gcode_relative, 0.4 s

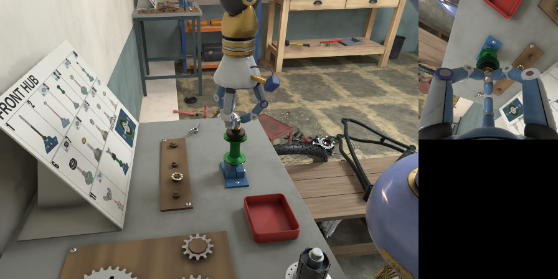R 363 -292 140, 0 0 -100, 97 -24 0, 14, tips 0 -16 132, 13 8 132, -12 7 132. Base. Camera 619 215 451, -31 -79 -53, -93 37 -1

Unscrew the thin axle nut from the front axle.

G91 G1 X0.0 Y-0.3 Z0.0 A-0.1 B-0.4 C49.0 S0.1
